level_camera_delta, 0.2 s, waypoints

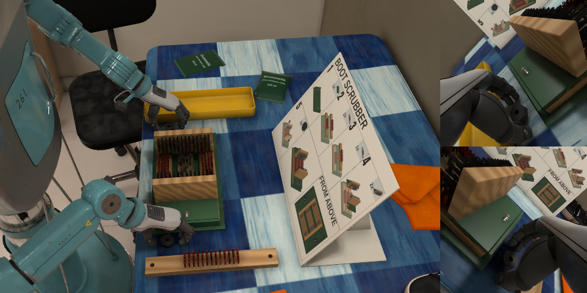R -136 908 572, 0 100 0, 99 0 15, 50, tips 15 14 124, 24 80 126, 6 79 126. L -162 907 942, 0 100 0, -100 0 -7, 50, tips 15 -14 125, 24 -79 125, 6 -79 125. Base. Camera 1677, -1 73 69, 100 2 0

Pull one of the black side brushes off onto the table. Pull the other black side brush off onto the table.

R503472501500501500501t500500500i500500500m500500500 L502471499501499500500t500500500i500500500m500500500 B499500500
